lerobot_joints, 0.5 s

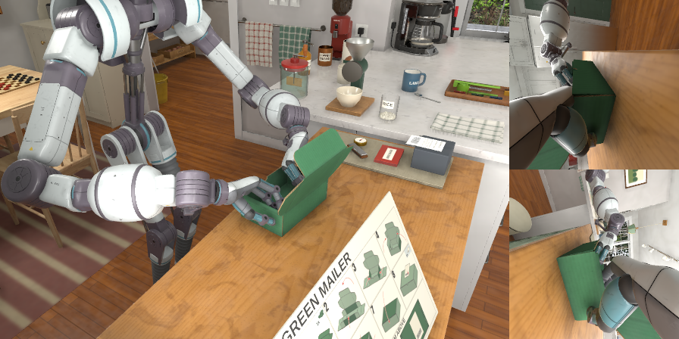R joints 20 46 -16 104 93 -44 -101, 665 -257 54, 72 20 -67, -6 97 22, 19, tips 20 37 150, 30 73 150, 6 79 151. L joints 38 28 -44 102 55 -39 -80, 695 -38 32, 78 -21 -59, 20 98 -7, 3, tips 14 -48 150, 30 -71 152, 6 -73 154. Torso joints 553. Base. Camera 1046 -1023 725, -42 74 -52, 87 48 -2
{"right_j1.pos": 20.4, "right_j2.pos": 46.5, "right_j3.pos": -16.3, "right_j4.pos": 103.8, "right_j5.pos": 93.1, "right_j6.pos": -44.5, "right_j7.pos": -101.1, "right_grip.pos": 16, "right_thumb_x.pos": 20.4, "right_thumb_y.pos": 37.0, "right_thumb_z.pos": 150.4, "right_index_x.pos": 29.8, "right_index_y.pos": 72.8, "right_index_z.pos": 150.5, "right_middle_x.pos": 6.1, "right_middle_y.pos": 79.3, "right_middle_z.pos": 151.3, "left_j1.pos": 37.6, "left_j2.pos": 28.4, "left_j3.pos": -44.1, "left_j4.pos": 102.5, "left_j5.pos": 55.1, "left_j6.pos": -38.5, "left_j7.pos": -79.8, "left_grip.pos": 3, "left_thumb_x.pos": 13.7, "left_thumb_y.pos": -48.3, "left_thumb_z.pos": 149.8, "left_index_x.pos": 30.4, "left_index_y.pos": -71.3, "left_index_z.pos": 152.2, "left_middle_x.pos": 6.2, "left_middle_y.pos": -72.7, "left_middle_z.pos": 153.9, "t1.pos": 552.6, "forward.pos": 0.0, "left.pos": 0.0, "turn_left.pos": 0.0}

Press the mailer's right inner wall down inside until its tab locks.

{"right_j1.pos": 16.8, "right_j2.pos": 46.6, "right_j3.pos": -16.6, "right_j4.pos": 107.2, "right_j5.pos": 84.5, "right_j6.pos": -35.9, "right_j7.pos": -101.6, "right_grip.pos": 0, "right_thumb_x.pos": 24.0, "right_thumb_y.pos": 47.9, "right_thumb_z.pos": 149.2, "right_index_x.pos": 29.9, "right_index_y.pos": 68.8, "right_index_z.pos": 151.8, "right_middle_x.pos": 6.1, "right_middle_y.pos": 72.4, "right_middle_z.pos": 152.5, "left_j1.pos": 37.5, "left_j2.pos": 28.5, "left_j3.pos": -44.3, "left_j4.pos": 102.0, "left_j5.pos": 55.4, "left_j6.pos": -36.8, "left_j7.pos": -81.6, "left_grip.pos": 0, "left_thumb_x.pos": 23.9, "left_thumb_y.pos": -70.6, "left_thumb_z.pos": 141.2, "left_index_x.pos": 29.7, "left_index_y.pos": -60.4, "left_index_z.pos": 147.9, "left_middle_x.pos": 6.4, "left_middle_y.pos": -62.5, "left_middle_z.pos": 149.5, "t1.pos": 550.5, "forward.pos": -0.1, "left.pos": 0.0, "turn_left.pos": 0.0}
